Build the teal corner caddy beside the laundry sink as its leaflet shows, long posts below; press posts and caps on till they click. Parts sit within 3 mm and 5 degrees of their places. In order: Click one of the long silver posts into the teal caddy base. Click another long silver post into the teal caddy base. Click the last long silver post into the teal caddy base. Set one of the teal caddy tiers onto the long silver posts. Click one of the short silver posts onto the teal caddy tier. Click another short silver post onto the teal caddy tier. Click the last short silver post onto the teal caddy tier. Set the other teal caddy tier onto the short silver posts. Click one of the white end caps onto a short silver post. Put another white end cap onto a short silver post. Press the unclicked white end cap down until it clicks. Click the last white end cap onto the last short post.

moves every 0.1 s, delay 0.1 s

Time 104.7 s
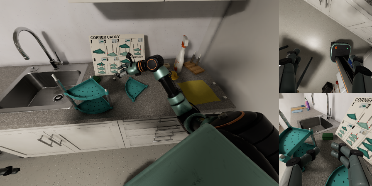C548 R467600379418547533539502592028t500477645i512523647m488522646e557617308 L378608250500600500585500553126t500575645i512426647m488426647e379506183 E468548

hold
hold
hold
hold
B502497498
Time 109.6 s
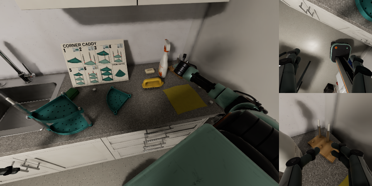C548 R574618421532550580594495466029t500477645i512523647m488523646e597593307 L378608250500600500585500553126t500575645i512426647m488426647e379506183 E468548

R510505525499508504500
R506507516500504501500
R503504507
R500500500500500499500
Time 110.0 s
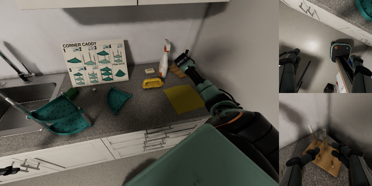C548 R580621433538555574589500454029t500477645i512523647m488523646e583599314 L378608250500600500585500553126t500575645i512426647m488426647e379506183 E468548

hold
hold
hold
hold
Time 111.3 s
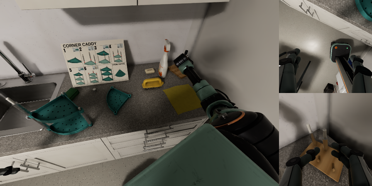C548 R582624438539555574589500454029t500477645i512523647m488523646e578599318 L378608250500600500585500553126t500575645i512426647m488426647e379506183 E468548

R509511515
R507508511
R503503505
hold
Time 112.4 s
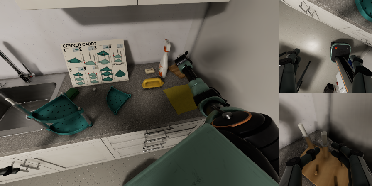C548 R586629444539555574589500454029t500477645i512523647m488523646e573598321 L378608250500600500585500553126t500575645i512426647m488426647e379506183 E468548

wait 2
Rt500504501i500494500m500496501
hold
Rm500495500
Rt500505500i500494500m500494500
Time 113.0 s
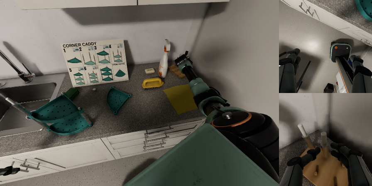C548 R586629444539555574589500454023t500479646i512520647m488520647e573598321 L378608250500600500585500553126t500575645i512426647m488426647e379506183 E468548

Rt500506500i500494500m500494500
Rt500506500i500494500m500494500
Rt500501500i500499500m500494500
Ri500499499m500496499
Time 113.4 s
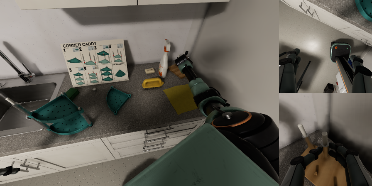C548 R586629444539555574589500454014t500484646i512515648m488515647e573598321 L378608250500600500585500553126t500575645i512426647m488426647e379506183 E468548

Rt500512495i500490496m500491496
Rt500524489i500482493m500485493
Rt500531483i500477489m500479489
hold
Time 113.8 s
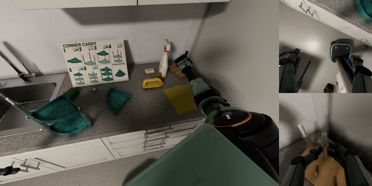C548 R586629444539555574589500454011t500485646i512513647m488512647e573598321 L378608250500600500585500553126t500575645i512426647m488426647e379506183 E468548

Rt500528484i500477489
hold
hold
R501486499
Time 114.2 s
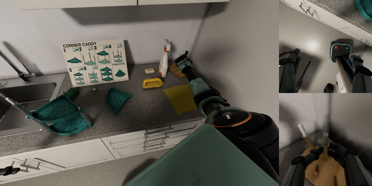C548 R586629444539555574589500454009t500486645i512513647m488512646e573598321 L378608250500600500585500553126t500575645i512426647m488426647e379506183 E468548

R500474497500499501500
R495473488500494500500
R489478477499489499500
R482481466497489498500
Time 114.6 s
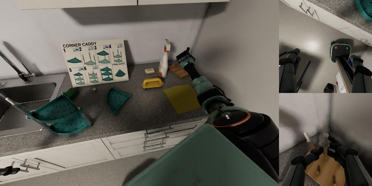C548 R585621442536555576591500458009t500486645i512513647m488512646e578596319 L378608250500600500585500553126t500575645i512426647m488426647e379506183 E468548

R475484459497492498500
R470486456496494498500
R469488457496495498500
R468489458496495498500
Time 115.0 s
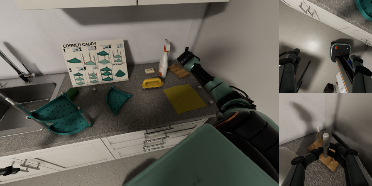C548 R574614426527557578595495470009t500486645i512513647m488512646e594591311 L378608250500600500585500553126t500575645i512426647m488426647e379506183 E468548

R468490459496495498500
R468490460497496498500
R466489460497496499500
R464489462497495499500
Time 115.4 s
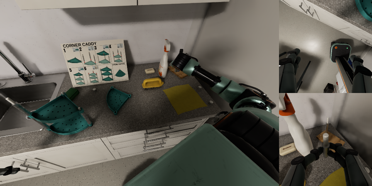C548 R558609407524560577597490478009t500486645i512513647m488512646e601585307 L378608250500600500585500553126t500575645i512426647m488426647e379506183 E468548

R462490464497494499500
R460491467497494499500
R459490470498493499500
R457490472499491499500
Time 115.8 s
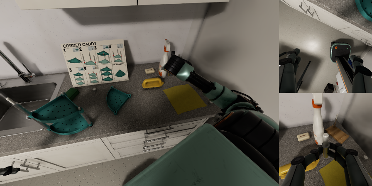C548 R543606393518562576598488486009t500486645i512513647m488512646e594596307 L378608250500600500585500553126t500575645i512426647m488426647e379506183 E468548

R455490474499489500500
R455491478499489500500
R453491480499488501500
R452491482499486501500
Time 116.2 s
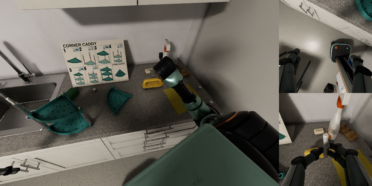C548 R523602382507563577599487502009t500486645i512513647m488512646e570616304 L378608250500600500585500553126t500575645i512426647m488426647e379506183 E468548

R453491484499485501500
R452491486500484502500
R453492487500483502500
R454492487500482502500
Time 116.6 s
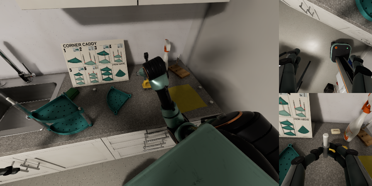C548 R502598376489564576597489524009t500486645i512513647m488512646e541624297 L378608250500600500585500553126t500575645i512426647m488426647e380506183 E468548

R455491488500481502500
R457492489499481502500
R458492489499482503500
R460493489500482503500
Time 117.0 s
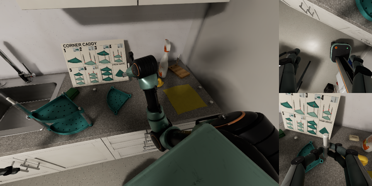C548 R478595370464565567585492552009t500486645i512513647m488512646e519623292 L378608250500600500585500553126t500575645i512426647m488426647e380506183 E468548

R462493489500481502500
R463492489499481502500t500527485i500476488
R464493489499482502500
R465493489500482503500
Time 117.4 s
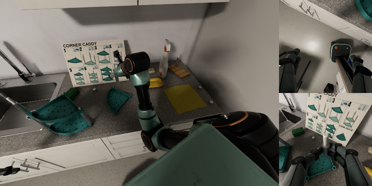C548 R463592366447564556570495571009t500486645i512513647m488512646e512620292 L378608250500600500585500553126t500575645i512426647m488426647e380506183 E468548

R466493489499482503500
R466492489499481502500
R467493489500481502500
R468494489500482502500
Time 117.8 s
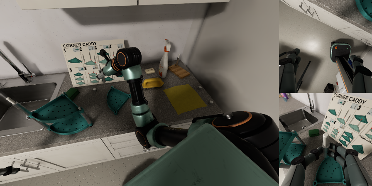C548 R444589360431562536545497589009t500486645i512513647m488512646e505614295 L378608250500600500585500553126t500575645i512426647m488426647e380506183 E468548

R469493489499482502500
R469493489499482502500
R470494489499482502500
R470494489499482502500
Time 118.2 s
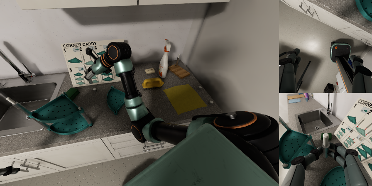C548 R429587355422561515519499598009t500486645i512513647m488512646e500608299 L378608250500600500585500553126t500575645i512426647m488426647e380506183 E468548

R471494489500482502500
R472495489500482502500
R473495490499482502500
R474496491499482501500
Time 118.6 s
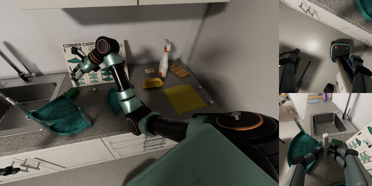C548 R417585350420560495494500600009t500486645i512513647m488512646e497602303 L378608250500600500585500553126t500575645i512426647m488426647e380506183 E468548

R475497491500482501500
R476497491500482501500
R480498492499484501500
R488498494500490501500
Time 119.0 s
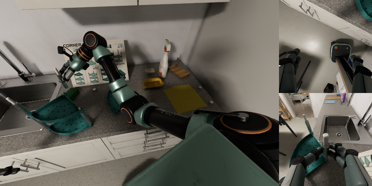C548 R405584346424559473467501594009t500486645i512513647m488512646e492591309 L378608250500600500585500553126t500575645i512426647m488426647e380506183 E468548

hold
R502499499500500501500
R503499500
hold
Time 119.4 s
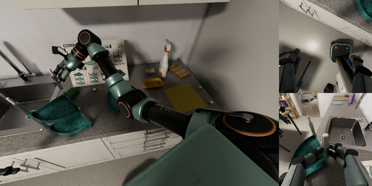C548 R402584344426558466458500591009t500486645i512513647m488512646e491587310 L378608250500600500585500553126t500575645i512426647m488426647e380506183 E468548

hold
hold
hold
R503500500
hold
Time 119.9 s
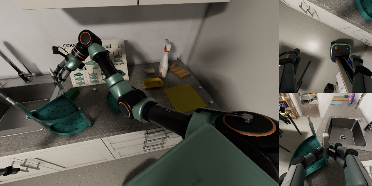C548 R402584344426558466458500591009t500486645i512513647m488512646e491587310 L378608250500600500585500553126t500575645i512426647m488426647e380506183 E468548

hold
hold
R495501497500493500500
R491503496500488500500
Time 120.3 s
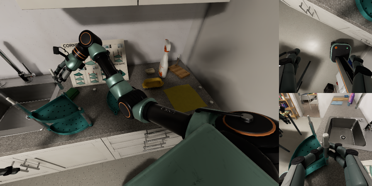C548 R401585344427558463455501589009t500486645i512513647m488512646e490585311 L378608250500600500585500553126t500575645i512426647m488426647e379506183 E468548

R493507497500490500500
R498512499500494500500
R502508499t500526486i500475487
R503501499
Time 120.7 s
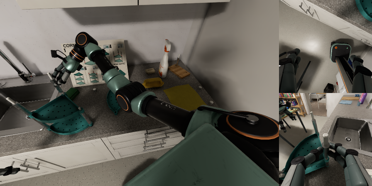C548 R399589343432558455445501584009t500486645i512513647m488512646e490580313 L378608250500600500585500553126t500575645i512426647m488426647e380506183 E468548

hold
hold
hold
R501500499503500500500
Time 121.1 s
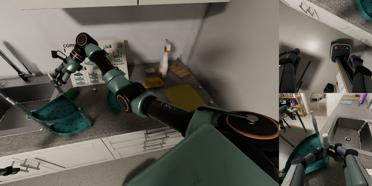C548 R399588343432558455446501584009t500486645i512513647m488512646e490581313 L378608250500600500585500553126t500575645i512426647m488426647e380506183 E468548

R502500499505500499500
R502501499504500499500
R502503499
R502504499
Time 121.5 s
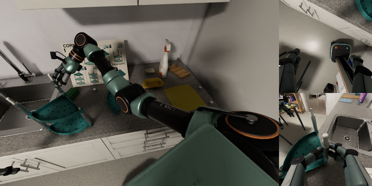C548 R399589343432561458446497584009t500486645i512513647m488512646e489581312 L378608250500600500585500553126t500575645i512426647m488426647e380506183 E468548

R502504500
R502505500
R502505499
R502504499
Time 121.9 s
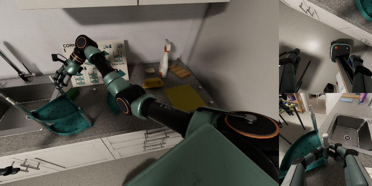C548 R399592343432561458446497584009t500486645i512513647m488512646e489582312 L378608250500600500585500553126t500575645i512426647m488426647e380506183 E468548

R502504499
R502504499
R502506500
R501509500
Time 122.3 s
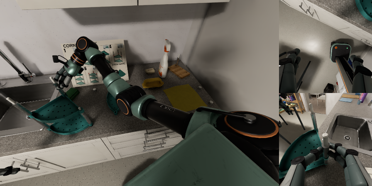C548 R399593343432561459446496584009t500486645i512513647m488512646e489583312 L378608250500600500585500553126t500575645i512426647m488426647e379506183 E468548

R501511500
R502513500
R501514500
R500500501500500500500t500527485i500477489
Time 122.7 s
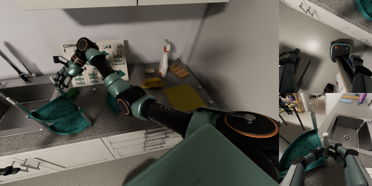C548 R398594344431560459446495584009t500487645i512513646m488512646e489584312 L378608250500600500585500553126t500575645i512426647m488426647e379506184 E468548

R501500501499500499500
hold
R502501499500500499500
hold
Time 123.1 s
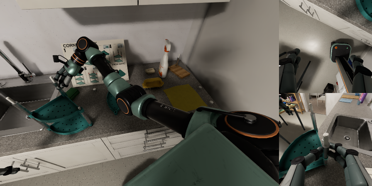C548 R398593343432560458446496584009t500487645i512513647m488512646e490583312 L378608250500600500585500553126t500575645i512426647m488426647e380506183 E468548

hold
hold
R502500499500500499500t500518491i500484493m500486494
R502499499t500504498i500496499m500497499
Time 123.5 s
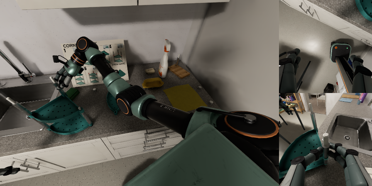C548 R399593343432561459446496584009t500486645i512514647m488512646e489583312 L378608250500600500585500553126t500575645i512426647m488426647e380506183 E468548

Rt500499500i500501500m500501500
Rt500498500i500502500m500502500
R502499499t500497500i500503500m500503500
Rt500495500i500505500m500506500
Rt500492500i500508499m500509500
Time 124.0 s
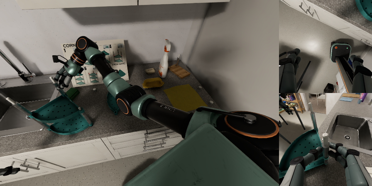C548 R399593343433561459446497584014t500483645i512516647m488514646e489583312 L378608250500600500585500553126t500575645i512426647m488426647e380506183 E468548

Rt500494500i500506499
hold
Ri500501500m500502500
hold
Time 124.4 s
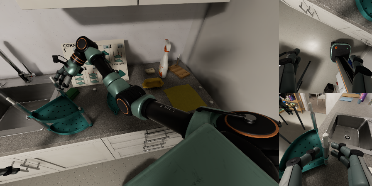C548 R399593343433561459446497584029t500476645i512523646m488523646e489583312 L378608250500600500585500553126t500575645i512426647m488426647e380506183 E468548

R502498499
hold
hold
hold
R510491505
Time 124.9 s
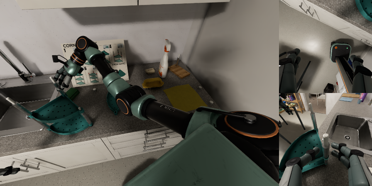C548 R399593343433561459446497584029t500476645i512523646m488523646e489583312 L378608250500600500585500553126t500575645i512426647m488426647e380506183 E468548

R519484510500501500500
R526484513500506500500
R528489514500511500500
R531494515501515499500
